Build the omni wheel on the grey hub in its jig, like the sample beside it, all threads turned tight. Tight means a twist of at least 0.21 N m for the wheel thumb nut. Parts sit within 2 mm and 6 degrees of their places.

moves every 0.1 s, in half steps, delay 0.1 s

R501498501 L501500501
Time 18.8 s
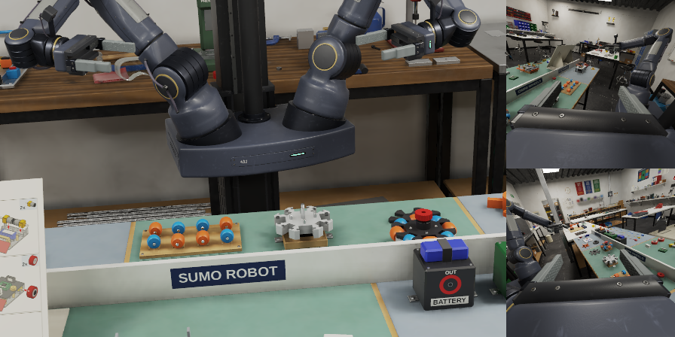C521 R427595659596507472471510405110e394561745 L558602679406507466466492594110e584548753

B504497500
B514488500
R499502499 L499498499 B527478500
B536470500
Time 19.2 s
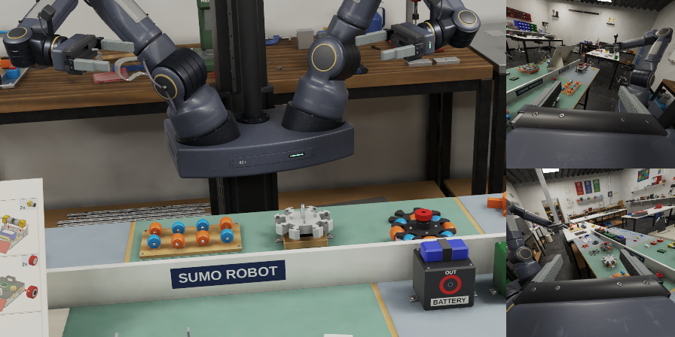C521 R425594654596507472471510405110e391561739 L556601674406507466465492594110e581548747

B539468500
B534471500
B523481500
hold
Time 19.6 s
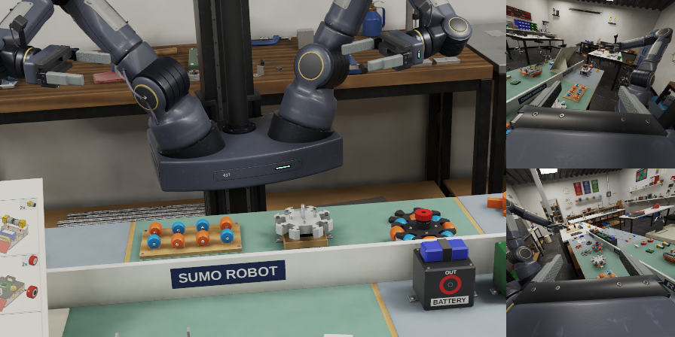C521 R416595637596507472471511405110e384561725 L548602657406507466466492594110e575548733

hold
hold
hold
hold
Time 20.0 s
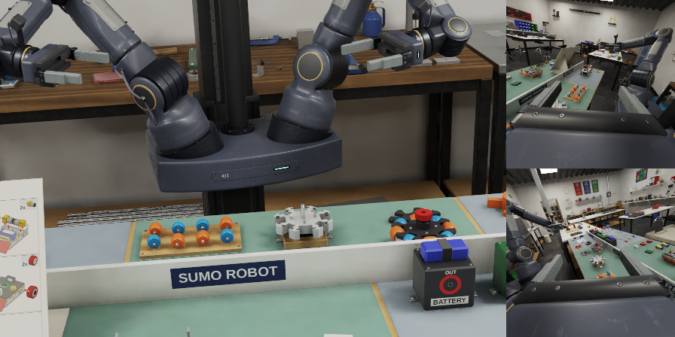C521 R416595638596507472471510405110e383561723 L548601658406507466465492594110e573548730

hold
R500498503
hold
hold
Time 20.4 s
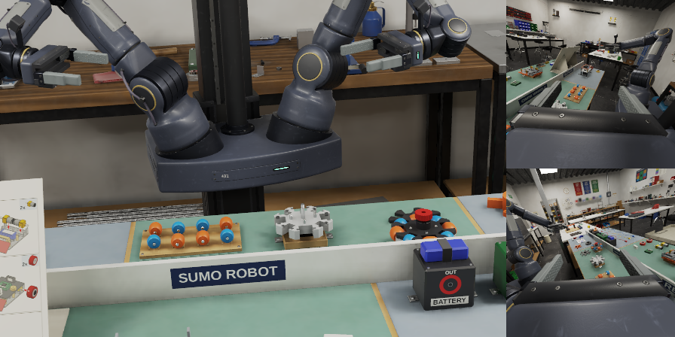C521 R416595637596507472471510405110e383561722 L548601657406507466466492594110e573548730

L497500500500500500460
L482506490504504496460
L461516480509508492460
L435534466513512485460
L417554453517516478460
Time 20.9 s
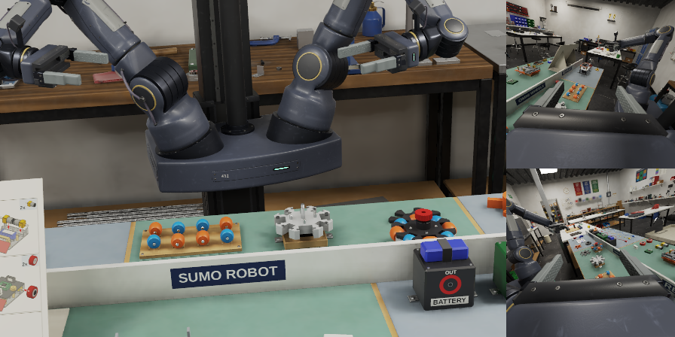C521 R416595637596507472471510405110e383561722 L542604654405512470469490594085e575549728

L408568447516516473460
L404574446513516470469
L404578446509514472500
L408578447506514472500
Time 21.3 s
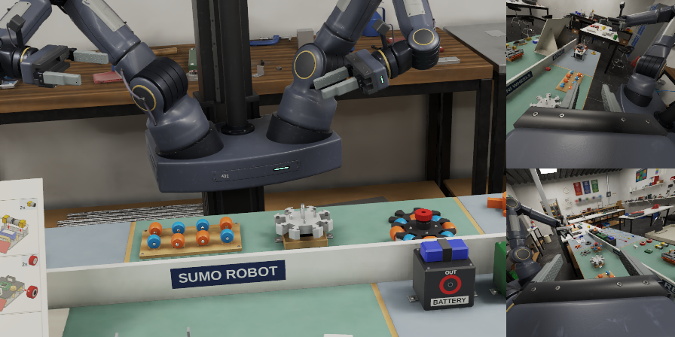C521 R416595637596507472471510405110e383561722 L523618643407532484478485596033e579554713

L408580447502514470500
L408582447499512470500
L408584447495510472500
L411584450492510474500
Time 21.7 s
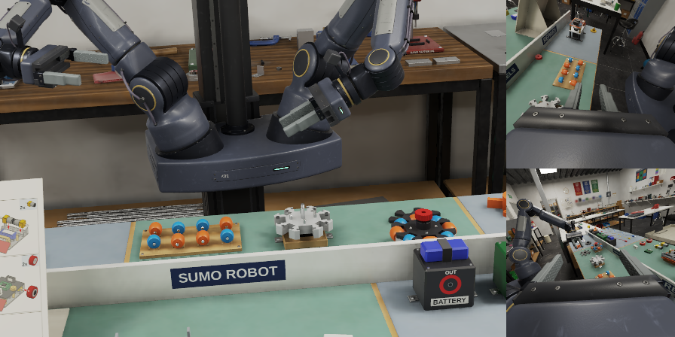C521 R416595637596507472471510405110e383561722 L504634632414550493484487598033e576560693

L411588450490510476500
L420588453489508480500
L431582461489508483500
L444574471490506487500
